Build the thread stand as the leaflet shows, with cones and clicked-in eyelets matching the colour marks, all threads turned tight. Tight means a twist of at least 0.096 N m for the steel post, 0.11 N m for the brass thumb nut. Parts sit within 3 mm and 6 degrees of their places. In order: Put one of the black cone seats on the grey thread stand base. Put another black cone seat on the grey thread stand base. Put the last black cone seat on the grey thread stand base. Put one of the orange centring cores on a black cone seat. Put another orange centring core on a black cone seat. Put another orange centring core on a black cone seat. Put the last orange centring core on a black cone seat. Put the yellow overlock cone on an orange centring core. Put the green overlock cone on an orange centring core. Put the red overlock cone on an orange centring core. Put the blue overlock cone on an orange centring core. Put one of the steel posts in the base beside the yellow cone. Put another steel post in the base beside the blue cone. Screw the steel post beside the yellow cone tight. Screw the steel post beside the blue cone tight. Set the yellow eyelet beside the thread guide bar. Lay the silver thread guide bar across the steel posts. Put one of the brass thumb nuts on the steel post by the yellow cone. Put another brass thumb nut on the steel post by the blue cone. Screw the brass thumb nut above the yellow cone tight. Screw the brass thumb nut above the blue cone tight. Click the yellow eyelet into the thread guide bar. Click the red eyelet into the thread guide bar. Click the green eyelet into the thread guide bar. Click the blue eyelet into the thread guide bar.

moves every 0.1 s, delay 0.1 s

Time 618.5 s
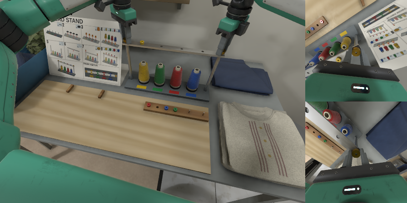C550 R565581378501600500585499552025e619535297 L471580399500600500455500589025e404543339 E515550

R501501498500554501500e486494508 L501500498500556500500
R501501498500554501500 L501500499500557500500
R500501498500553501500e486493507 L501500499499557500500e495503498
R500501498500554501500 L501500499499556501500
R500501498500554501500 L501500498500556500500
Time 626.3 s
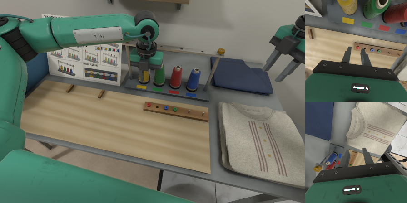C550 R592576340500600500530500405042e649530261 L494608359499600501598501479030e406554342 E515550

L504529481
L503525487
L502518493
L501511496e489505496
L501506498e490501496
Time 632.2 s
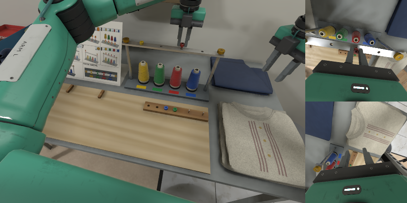C550 R592576340501600500530500405042e649530261 L528577387500600500598501479017e449538346 E515550

L501505499
L501505499
L501505498
L501505498
L501505499
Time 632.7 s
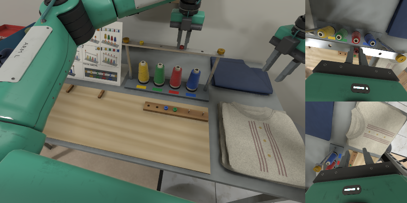C550 R592576340501600500530500405042e649530261 L528580386500600500598500479017e449540347 E515550

L501507499
L501509499
L501511499499500500500
L501513499
L501515499
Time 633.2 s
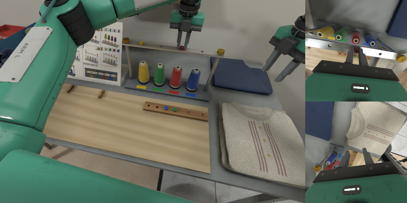C550 R592576340501600500530500405042e649530261 L528580387500600501598500479017e448540347 E515550

L501516499e488506501
L501500499e492503501
Le491505501
L501501499500500500500
hold
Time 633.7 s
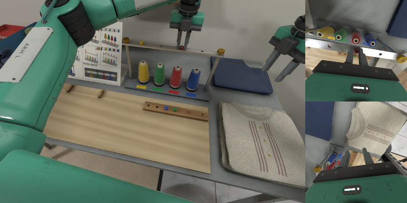C550 R592577340500600500530500405042e649530261 L528580387500600500598500479017e448540347 E515550

hold
hold
L501499499
hold
L501498499
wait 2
L501500498
hold
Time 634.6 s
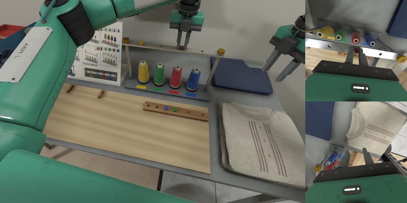C550 R592576340501600500530500405042e649530261 L528580386500600500598500479017e448540347 E515550

hold
hold
L501500499500500500514
hold
hold
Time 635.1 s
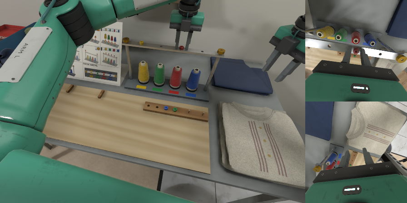C550 R592576340501600500530500405042e649530261 L528580387500600500598500479031e448540347 E515550

hold
L501498498
L501492497
L500487492
L499487484
L498494476
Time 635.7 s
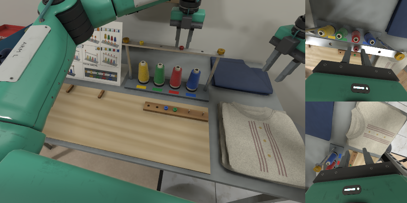C550 R592577340500600500530500405042e649530261 L528576384500600500598500479031e447538346 E515550

L498510469
L497525466
L497535467
L498539468
L498541468
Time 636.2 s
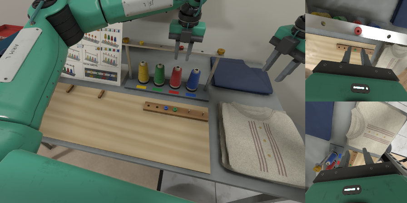C550 R592576340500600500530500405042e649530261 L526585370500600501598500479031e440542347 E515550

L498541469
L498541470
L498540471
L498537473e486518500
L498534477e487515499
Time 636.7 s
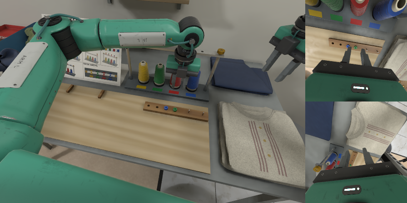C550 R592577340500600500530500405042e649530261 L525609352500600500598500479031e435555348 E515550

L499528484
L500522489
L501514494
L501510496
L501505498
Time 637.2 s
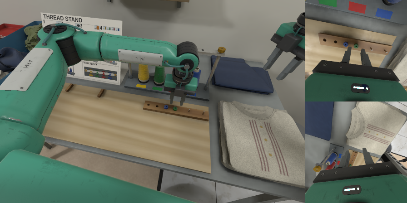C550 R592575340501600500530500405042e648529261 L524620345500600500598500479031e435558349 E515550

hold
hold
hold
hold
L501505500
L501511500
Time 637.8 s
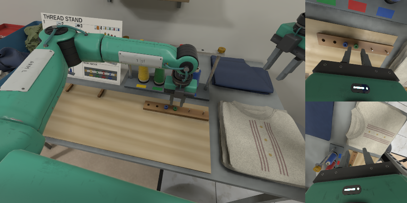C550 R592575340501600500530500405042e648529261 L524621345500600500598500479031e435559349 E515550

L501516499
L501517499
L501514499
L500510499
hold
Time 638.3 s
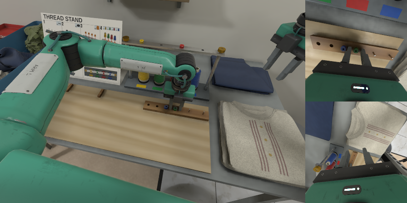C550 R592575340501600500530500405042e648529261 L524629346500600500598500479031e435563348 E515550

L501502499
L501501499500500500470
hold
L501500499
hold
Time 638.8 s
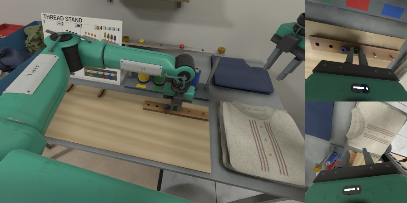C550 R592575340501600500530500405042e648529261 L524629346500600500598500479017e435563348 E515550

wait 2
L501493499
L501485499
L500473502
L498464506
L494458516
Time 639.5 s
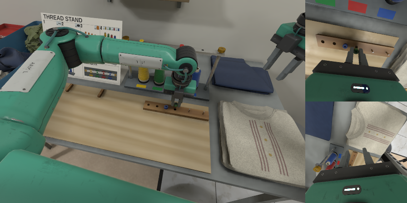C550 R592575340501600500530500405042e648529261 L524618347500600500598500479017e434557348 E515550

L491457525
L490457530
L489458532
L489458532
L490458532
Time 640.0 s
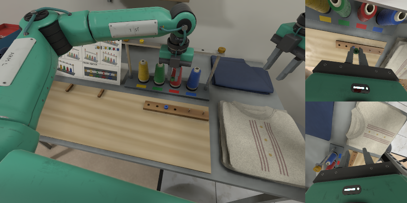C550 R592575340501600500530500405042e649529261 L518596362500600500598500479017e430549347 E515550

L490458531e489479495
L489459532e493481496
L489465533e495487497
L489473533
L489484531
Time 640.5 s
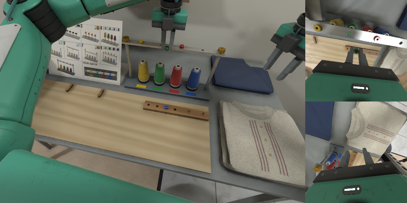C550 R592575340501600500530500405042e649529261 L511573382500600500598500479017e431537345 E515550

L491495526
L494503518
L497505510
L500504503
L501502500
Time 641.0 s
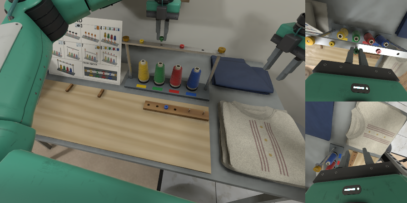C550 R592575340501600500530500405042e649529261 L507573391500600500598500479017e432537345 E515550

hold
hold
L501501498
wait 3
L501501498
L502503498
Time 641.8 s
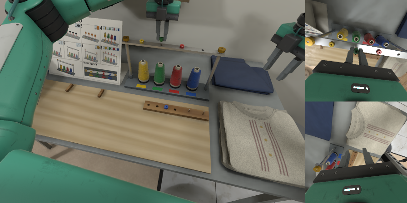C550 R592575340501600500530500405042e649529261 L507574391500600500598500479017e431537346 E515550

L502504498
L501505498
L501505499
L501505499
L501505499
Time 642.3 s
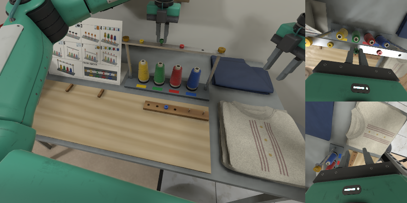C550 R592575340501600500530500405042e649529261 L508576391500600500598500479017e431538346 E515550

L500506499
L500506499
L501505499
L501504499
L501505498
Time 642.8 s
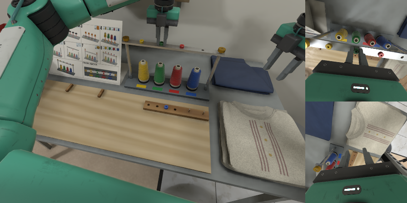C550 R592575340501600500530500405042e649529261 L508578391500600500598500479017e431540346 E515550

L501507498
L501509499
L501511499
L501512498
L501514498
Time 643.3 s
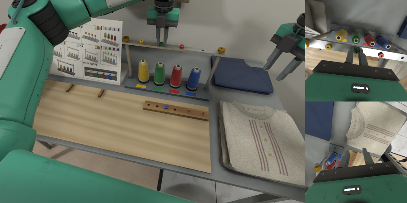C550 R592575340501600500530500405042e649530261 L508579391500600501598500479017e431540347 E515550

L501517498
L501501499
hold
L501501499500500500500
hold
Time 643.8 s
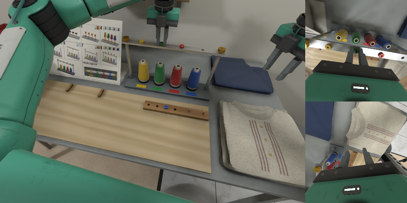C550 R592575340501600500530500405042e648529261 L508579391500600500598500479017e431540346 E515550

hold
hold
L501500498
L501499498
L501498498
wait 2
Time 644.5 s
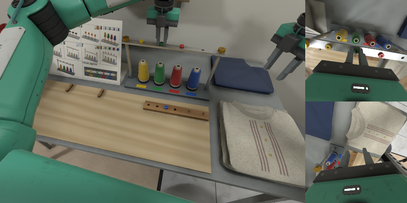C550 R592575340501600500530500405042e649529260 L508579391500600501598500479017e430540346 E515550

L501500498
hold
R501501498
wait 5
L501500498500500500514
hold
hold
hold
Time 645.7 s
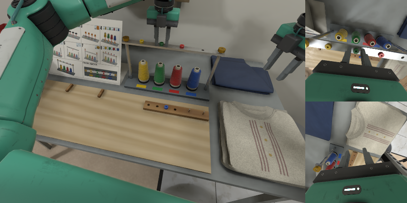C550 R592575340501600500530500405042e649529261 L508579391500600501598500479031e430540346 E515550

L500499499
L501492498
L502485496499500501500
L503483489
L504487480500500500500
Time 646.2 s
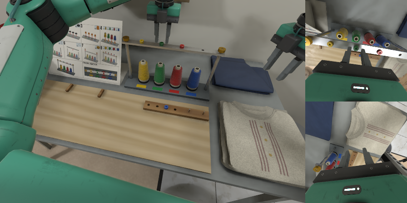C550 R592575340501600500530500405042e649529261 L508573389500600500598500479031e431537346 E515550

L505501470
L505516463
L506531463
L506540466
L505543467
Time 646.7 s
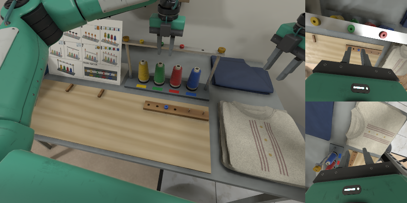C550 R592575340501600500530500405042e649529261 L511582373500600500598500479031e427540346 E515550

L506544467
L506543467e487521500
L505543467e486518499
L505541470e488519499
L505537474e491521500
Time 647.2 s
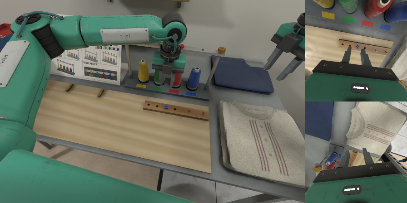C550 R592574340500600500530500405042e649529261 L513607354500600500598500480031e424552347 E515550

L504531480
L502526486
L501520491
L502512496
L501506498
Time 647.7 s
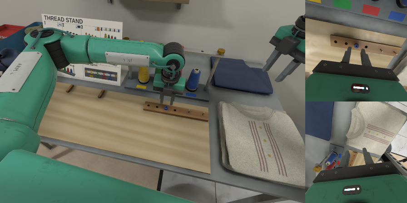C550 R592576340501600500530500405042e649530261 L514621347500600500598500479031e425560347 E515550

L501502499
hold
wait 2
L501505499
L501511499
L501515499
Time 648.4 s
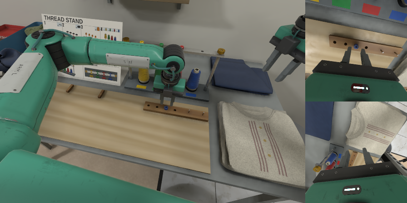C550 R592576340501600500530500405042e649530261 L514623347500600500598500479031e425561347 E515550

L501517499
L501514499
L501510499
hold
hold
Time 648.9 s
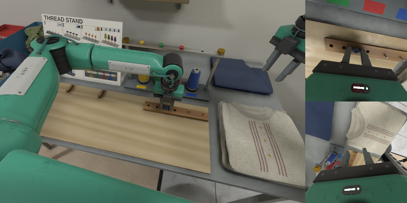C550 R592576340501600500530500405042e649530261 L514630347500600500598500479031e426565347 E515550

L501500499500500500470
hold
L500501499
hold
hold
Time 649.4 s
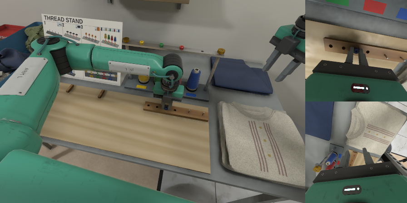C550 R592576340501600500530500405042e649530261 L514630348500600500598500479017e425566347 E515550

hold
L501501499
L501500499
L501494499
L501485499
L503473501
L507463505
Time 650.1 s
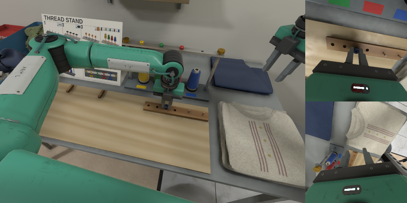C550 R592576340501600500530500405042e649530261 L515624348500600500598500479017e425562347 E515550

L514458512
L521456519
L525457523
L526458524
L526459523
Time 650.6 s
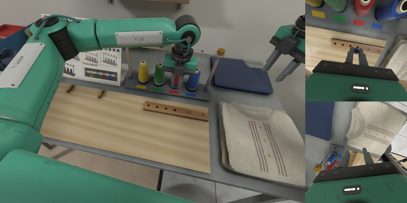C550 R592576340501600500530500405042e649530261 L525600358500600499598500479017e437551348 E515550

L525458523
L525458524
L526460524
L527466525
L527473525
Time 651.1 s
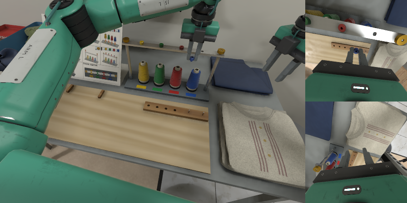C550 R592576340501600500530500405042e649530261 L539578372500600499598500479017e455539346 E515550

L525485523
L522496520
L515503514
L509506508
L504505503
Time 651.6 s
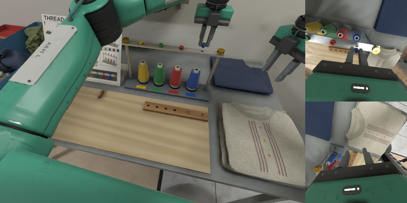C550 R592576340500600500530500405042e648530261 L548574382500600499598500479017e468537343 E515550

L502503500
hold
hold
hold
L501502499
L501503499
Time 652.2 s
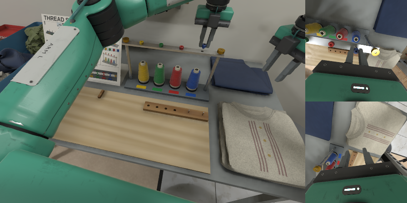C550 R592576340501600500530500405042e648530261 L549575382500600500598500479017e469538343 E515550

L501504499
L501505499
L501506499
L501506499
L501505499
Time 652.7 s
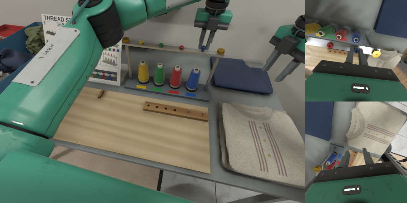C550 R592576340501600500530500405042e648530261 L549578382500600500598500479017e469539343 E515550

L501505499
L501506499
L501506499
L501505499
L502507500
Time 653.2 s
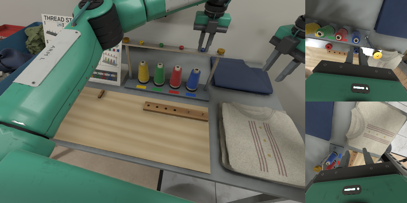C550 R592576340501600500530500405042e649530261 L549580382500600500598500480017e469541344 E515550

L502509500
L501511499
L501513500
L501516500
L501501500500500500500
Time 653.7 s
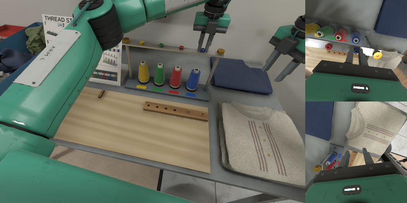C550 R592576340501600500530500405042e649530262 L549580383501600500598500480017e469541344 E515550

hold
hold
hold
hold
hold
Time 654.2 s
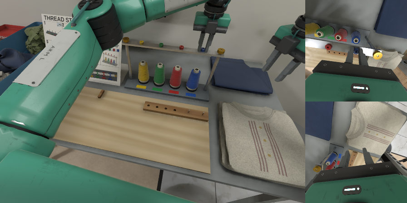C550 R592576340501600500530500405042e649530261 L549580382501600500598500480017e468541344 E515550

L502500499500500501510
L502500499500500501508
hold
hold
L500499499
L500496499
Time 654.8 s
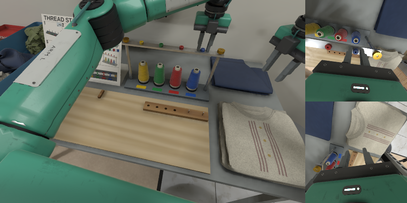C550 R592576340501600500530500405042e648530261 L549580382500600500598500480025e469540343 E515550

L501494498
L502493498
L501494498
hold
hold
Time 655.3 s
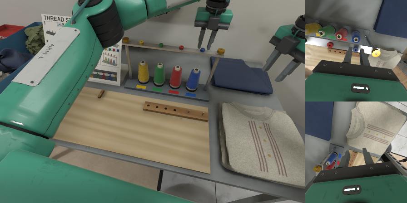C550 R592576340501600500530500405042e648530261 L549577382500600500598500479025e469539343 E515550

L501500499500500500476
hold
hold
L501501499
hold
L501504499
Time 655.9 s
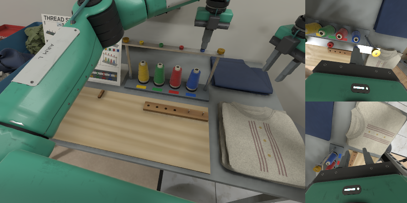C550 R592576340501600500530500405042e648530261 L549576382500600500598500479000e469539343 E515550

L501507499
L501509499
L501511499
L501514499
L501517499
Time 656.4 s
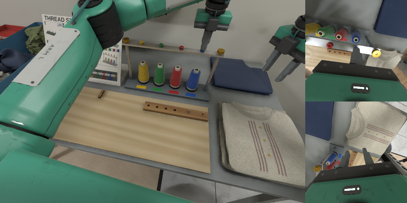C550 R592576340501600500530500405042e649530261 L549578383500600501598500480000e469540344 E515550

hold
hold
L501515499
L501509499
L500502499
L497490497
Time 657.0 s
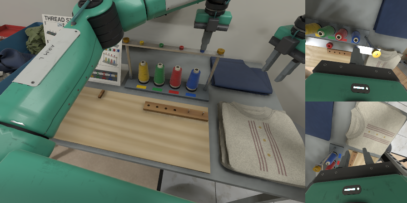C550 R592576340501600500530500405042e649530261 L549578383500600500598500480000e469540344 E515550

L491480494
L480481488
L469491484
L460500481
L454504478500500500510
